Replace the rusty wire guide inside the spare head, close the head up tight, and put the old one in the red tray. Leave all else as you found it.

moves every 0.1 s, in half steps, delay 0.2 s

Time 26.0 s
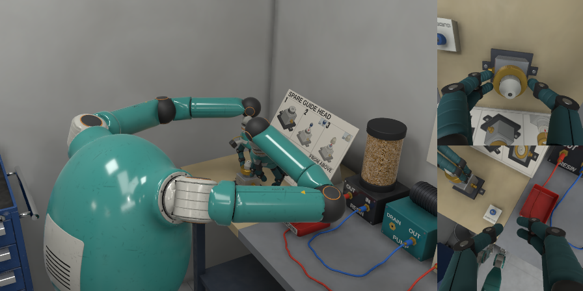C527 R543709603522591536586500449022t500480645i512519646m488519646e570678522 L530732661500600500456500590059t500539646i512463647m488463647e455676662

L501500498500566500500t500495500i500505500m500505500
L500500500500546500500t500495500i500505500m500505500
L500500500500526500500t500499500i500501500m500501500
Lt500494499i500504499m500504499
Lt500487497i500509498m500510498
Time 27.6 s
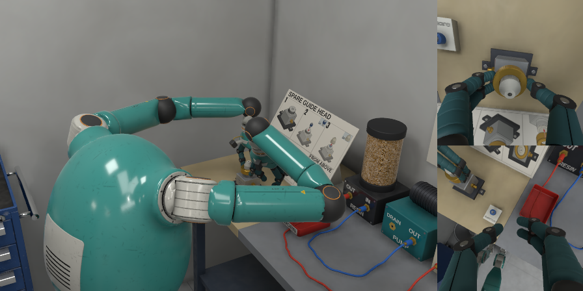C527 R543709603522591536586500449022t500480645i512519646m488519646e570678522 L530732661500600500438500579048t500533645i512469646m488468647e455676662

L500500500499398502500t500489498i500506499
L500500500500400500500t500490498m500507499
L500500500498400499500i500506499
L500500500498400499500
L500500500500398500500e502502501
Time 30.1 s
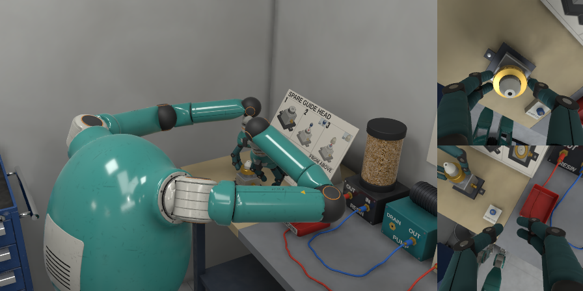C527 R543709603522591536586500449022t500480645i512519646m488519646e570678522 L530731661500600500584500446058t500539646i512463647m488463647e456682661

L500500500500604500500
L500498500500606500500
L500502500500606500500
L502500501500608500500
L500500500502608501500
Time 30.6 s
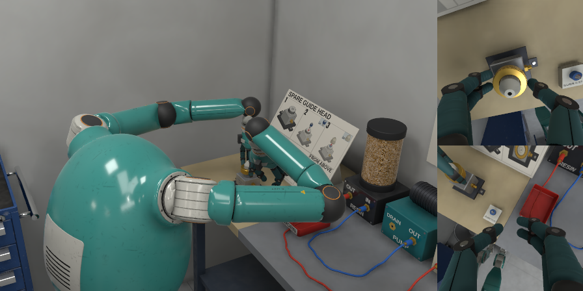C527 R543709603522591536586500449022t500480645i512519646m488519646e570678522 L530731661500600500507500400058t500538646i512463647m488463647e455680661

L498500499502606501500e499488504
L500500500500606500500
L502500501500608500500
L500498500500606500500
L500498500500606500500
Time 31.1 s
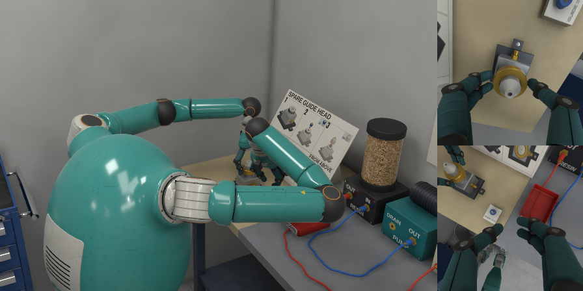C527 R543709603522591536586500449022t500480645i512519646m488519646e570678522 L530732661500600500418500442058t500538646i512463647m488463647e455678662

L500500500500606500500
L500502500502608501500e500490500
L500500500502608501500
L500498500500608500500
L500502500500608500500
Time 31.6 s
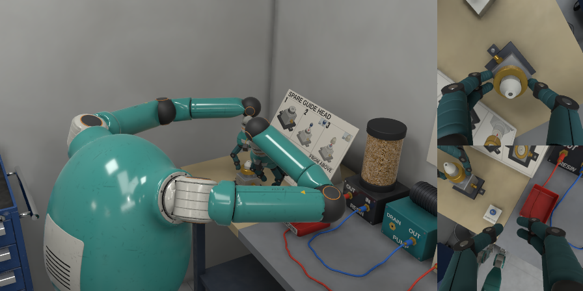C527 R543709603522591536586500449022t500480645i512519646m488519646e570678522 L530732661500600500408500539058t500538646i512463647m488463647e455676662

L500502500500606500500
L500500500502598501500
L500500500502586501500t500496500i500504500m500504500e500490500
L500500500500566500500t500495500i500505500m500505500
L500500500500546500500t500495500i500505500m500505500
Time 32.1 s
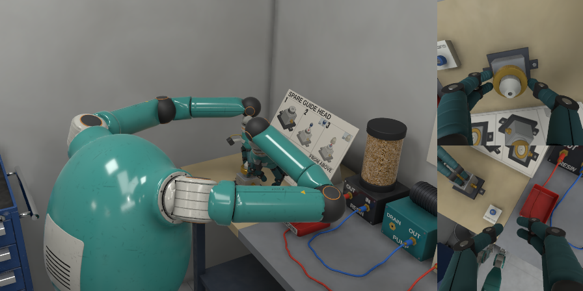C527 R543709603522591536586500449022t500480645i512519646m488519646e570678522 L530731661500600500482500598058t500538646i512463647m488463647e455676662

R500500500 L500500500500524500500t500495500i500505500m500505500
Lt500494499i500504499m500504499
Lt500485496i500511497m500510497
Lt500478494i500516496m500515496
L500500500500496500500t500481495i500514497m500513497
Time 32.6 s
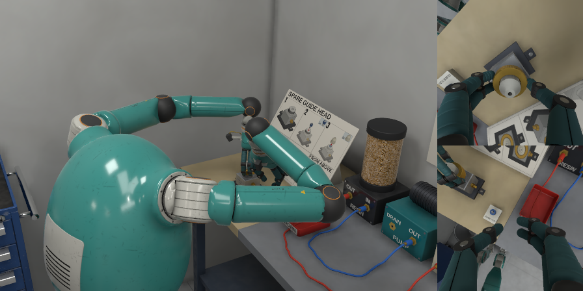C527 R543709603522591536586500449022t500480645i512519646m488519646e570678522 L530731661500600500519500598048t500534646i512468647m488469647e455675662

L500498500500478500500t500481495i500515497m500513497
L500498500500456500500t500483495i500514497
L500498500500434500500t500483496m500512498
L501498498500416500500t500484496i500513498
L501498498498406499500m500511498
L501498498498402499500e499498502
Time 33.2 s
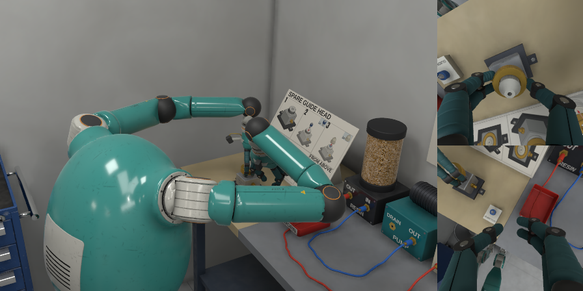C527 R543709603522591536586500449022t500480645i512519646m488519646e570678522 L530732661500600500488500599047t500533645i512468646m488469646e455675662

L501498498500400500500t500485497
L501498498500400500500i500512498m500510498
L501498498500400500500
L501498498500398500500t500485496m500509498
L501498498498398499500t500486497i500511498e498500499
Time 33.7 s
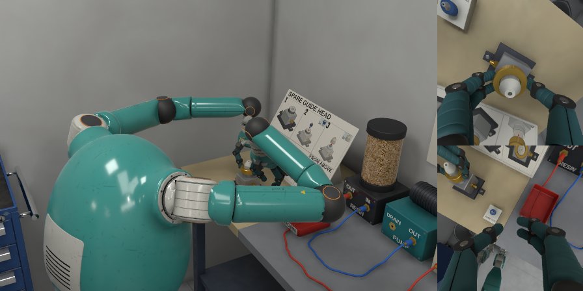C527 R543709603522591536586500449022t500480645i512519646m488519646e570678522 L530731661500600500414500550047t500533646i512468647m488469646e455676662

L500498500498400499500i500510498
L500498500500402500500
L501500498500400500500
L501498498501398498500
L501498498501400498500
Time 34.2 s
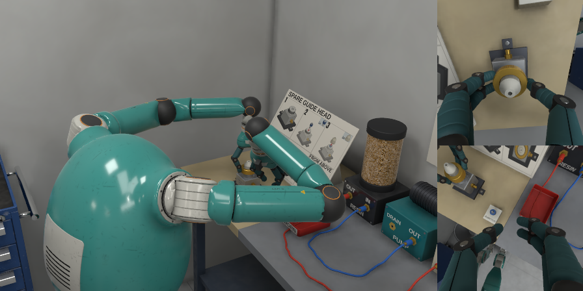C527 R543709603522591536586500449022t500480645i512519646m488519646e570678522 L530731661500600500409499459047t500533646i512468647m488469646e455677662

L501498498498398499500e500500500
L503498500498398499500
L502498501500400500500
L500498500500400500500
L502498501500400500500
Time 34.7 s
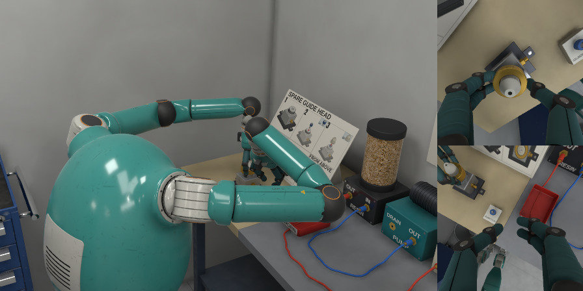C527 R543709603522591536586500449022t500480645i512519646m488519646e570678522 L530731661500600499482499402047t500533646i512468647m488469646e455679661

L502500501500402500500
L500498500501404498500e500502500
L502498501500408500500
L502498501500424500500
L500498500500444500500
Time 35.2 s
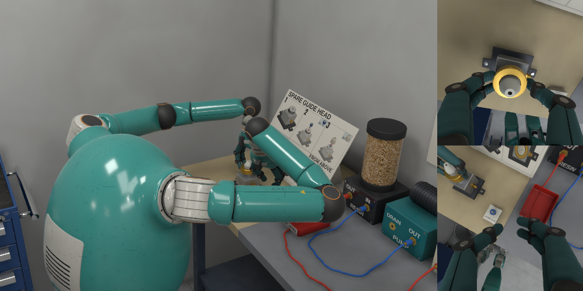C527 R543709602522591536586500449022t500480645i512519646m488519646e570678522 L530731661500600500569500427047t500533646i512468647m488469646e456681661

L500496500500470500500
L500496500
hold
L500498500
hold
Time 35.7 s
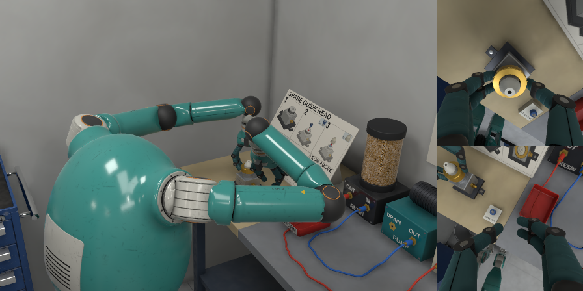C527 R543709603522591536586500449022t500480645i512519646m488519646e570678522 L530731661500600500593500463047t500533646i512468647m488469646e456682660

hold
L500490500
L500480500
L499466502
L495456504500502500500
L484456518500510500500
L470466535500520500500e472478524
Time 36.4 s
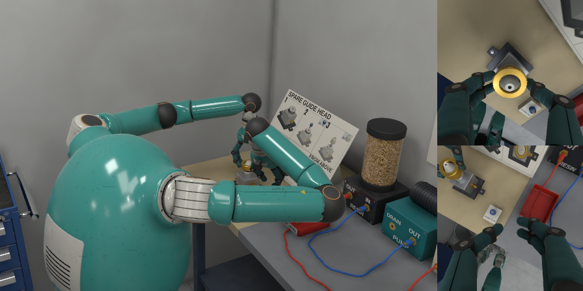C527 R543709603522591536586500449022t500480645i512519646m488519646e570678522 L530726661500600500593500463047t500533646i512468647m488469646e456680660

L455486551500530500500e455488534
L447510563500540500500
L447536563500544500500
L450554558500544500500
L455570551499544502500
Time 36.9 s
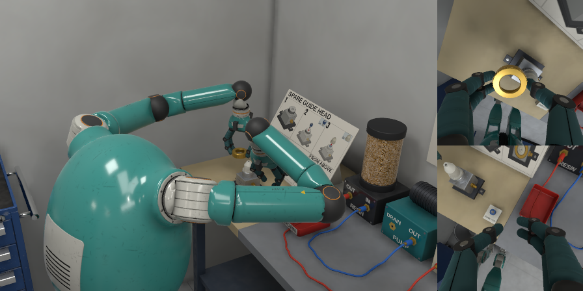C527 R543709603522591536586500449022t500480645i512519646m488519646e570678522 L521721672500600500582500443047t500533646i512468647m488469646e447677667

L460576548500544500500
L466572540502536501500
L474562528502528501500
L485548517500518500500
L493534510500508500500
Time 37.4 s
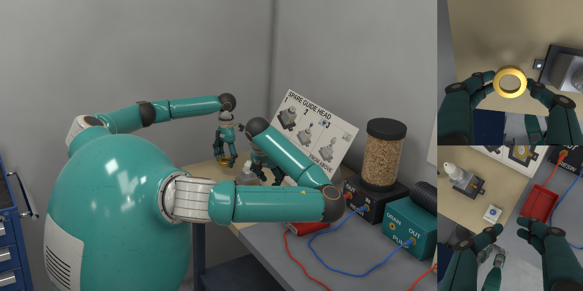C527 R543709603522591536586500449022t500480645i512519646m488519646e570678522 L509739686500600500553500415047t500533646i512468647m488469646e436685672

L498520503
L500512500
L501504498501500498500
hold
hold
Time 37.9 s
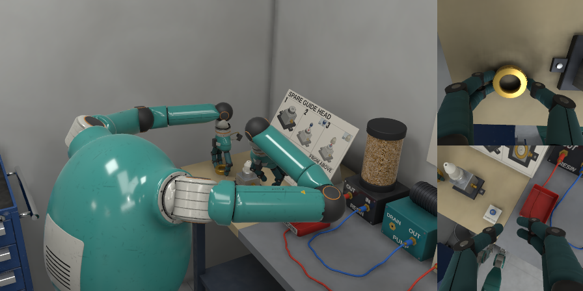C527 R543709603522591536586500449022t500480645i512519646m488519646e570678522 L506748688499600500546500411047t500533646i512468647m488469646e434689671

L500502500t500490498i500508498m500506499
Lt500497500i500503500m500502500
Lt500501500i500499500m500499500
Lt500502500i500498500m500498500
Lt500503500i500497500m500497500
L500500500t500504500i500495500m500495500
L500494500t500507500i500492500m500491500
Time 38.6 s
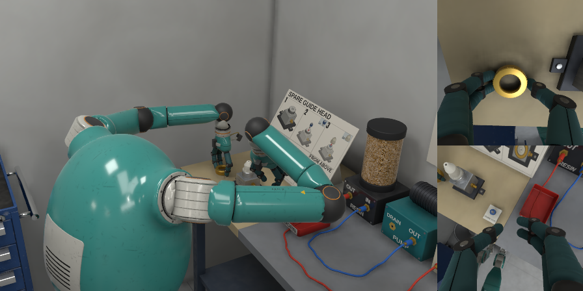C527 R543709602522591536586500449022t500480645i512519646m488519646e570678522 L507748688500600500546500411050t500535646i512467647m488468646e434689672

L500482500i500492500m500491500e499484504
L504462495501500498500t500503500i500496500m500496500
L507446488501500496500t500495500i500505500m500505500
L515432476504500491500t500496500i500503500m500502500
L522422467507500488500t500493499i500506500m500505500
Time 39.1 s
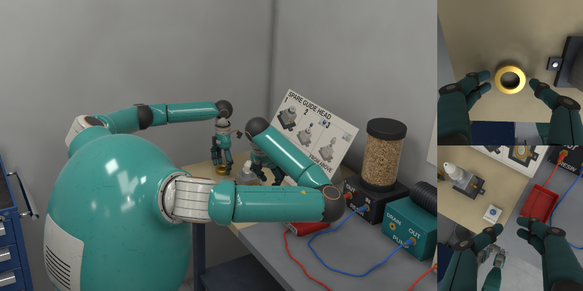C527 R543709603522591536586500449022t500480645i512519646m488519646e570678522 L507744688501600501546500411066t500542646i512459647m488459646e433686672

L525420459508500486500t500497500i500503500
L528424451507500483500t500495500i500505500m500505500
L536438444507500483500t500496500i500505500m500505500
L542460436507500483500t500496500i500505500m500505500e521486495
L546480430506500485500t500492498i500506499m500506499
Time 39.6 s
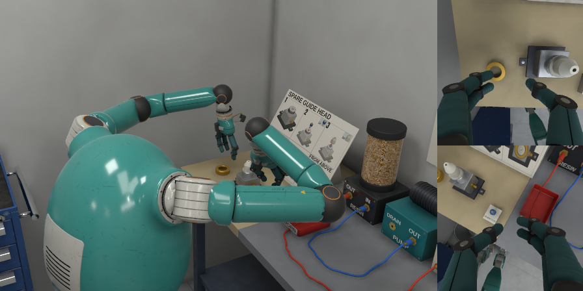C527 R543709603522591536586500449022t500480645i512519646m488519646e570678522 L513723678513599507546500411053t500535646i512465647m488465647e432680674

L546494430507500488500t500484496i500512498m500512498
L535498449505500489500t500501500i500501500m500501500
L521500468503500492500
L509502484i500495501
L504500495
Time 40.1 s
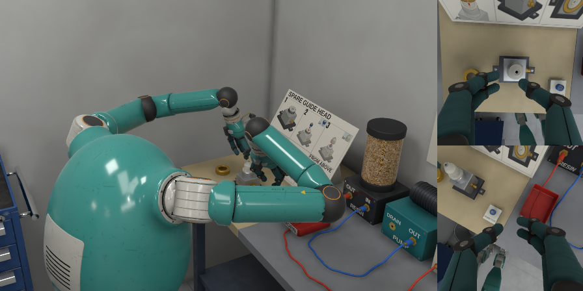C527 R543709602522591536586500449022t500480645i512519646m488519646e570678522 L525717661526596514546500411030t500522643i512475646m488475645e439679671

L501500498
hold
hold
hold
hold
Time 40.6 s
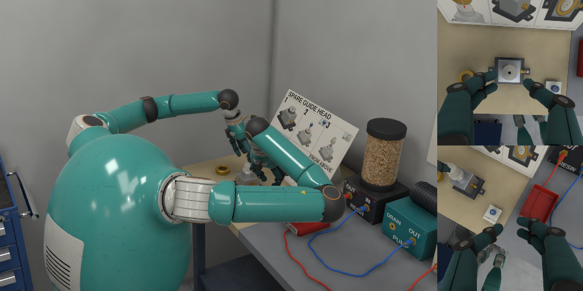C527 R543709603522591536586500449022t500480645i512519646m488519646e570678522 L526718659527595514546500411043t500531645i512470647m488471646e441679671

L502506501
L505516504
L506528505
L510534507
L511536505
L509534504t500496500i500504500m500504500
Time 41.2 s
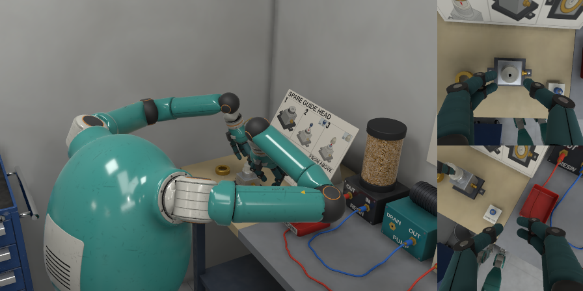C527 R543709603522591536586500449022t500480645i512519646m488519646e570678522 L527722660527595514546500411043t500531645i512470647m488471646e441681670

L506524505t500489500i500512500m500512500
L503512502t500489500
L502506501t500498500i500502500m500501500
Lt500495499i500503499m500503499
Lt500491496i500507497m500506497
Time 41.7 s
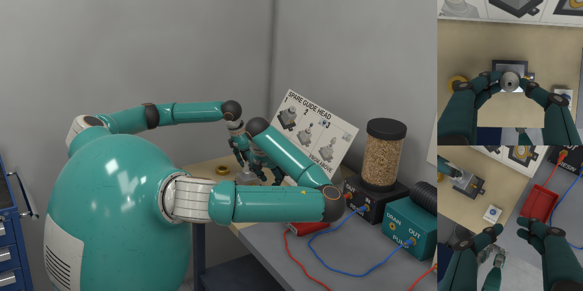C527 R543709603522591536586500449022t500480645i512519646m488519646e570678522 L529728661527595514546500411026t500523645i512479647m488479647e442685669

Lt500488496i500509497m500509497
hold
Lt500489496i500509497m500510497
Lt500489497
hold
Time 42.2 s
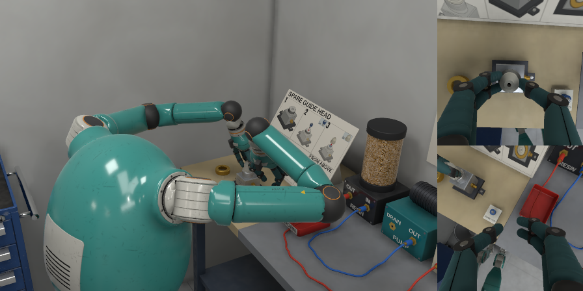C527 R543709602522591536586500449022t500480645i512519646m488519646e570678522 L529729661527595514546500411024t500521644i512480646m488479646e442685669

L500500500
L500496500
L500488500
L500476500
L497468500
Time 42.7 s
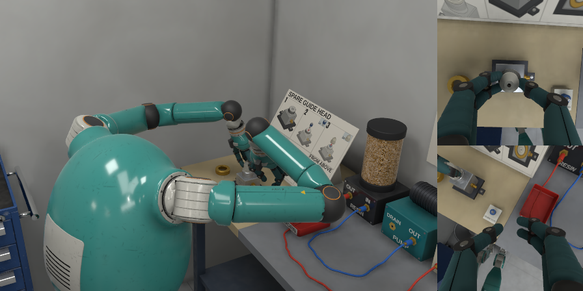C527 R543709603522591536586500449022t500480645i512519646m488519646e570678522 L529728661527595514546500411024t500521645i512480646m488480646e442685669

L488468503e489478509
L471476506
L446490513
L427508518
L424530519
